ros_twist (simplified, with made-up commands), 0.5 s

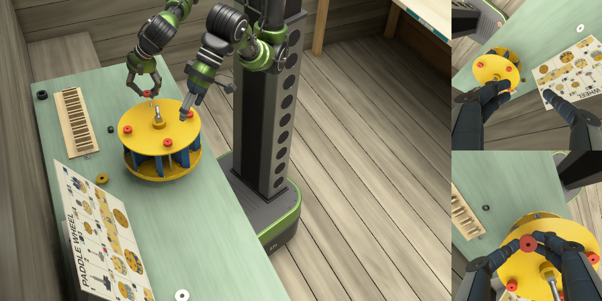R 368 -53 221, -1 0 -100, -78 62 1, 17, tips 0 -17 144, 12 17 146, -12 18 146. L 446 300 429, 17 -29 -94, 87 50 0, 51, tips 0 35 145, 12 -34 146, -12 -33 147. Base. Camera 978 1082 1230, -45 -54 -71, -77 64 -1

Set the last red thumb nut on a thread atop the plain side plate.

right_twist: {linear: {x: -0.001, y: 0.008, z: 0.001}, angular: {x: 0.01, y: 0.00, z: 0.04}}
right_gripper: {position: 0.003}
right_thumb: {thumb_x: 0.000, thumb_y: 0.000, thumb_z: 0.000}
right_index: {index_x: 0.000, index_y: 0.000, index_z: 0.000}
right_middle: {middle_x: 0.000, middle_y: 0.000, middle_z: 0.000}
left_twist: {linear: {x: 0.000, y: 0.000, z: 0.000}, angular: {x: 0.00, y: 0.00, z: 0.00}}
left_gripper: {position: 0.052}
left_thumb: {thumb_x: 0.000, thumb_y: 0.000, thumb_z: 0.000}
left_index: {index_x: 0.000, index_y: 0.000, index_z: 0.000}
left_middle: {middle_x: 0.000, middle_y: 0.000, middle_z: 0.000}
cmd_vel: {linear: {x: 0.000, y: 0.000}, angular: {z: 0.000}}
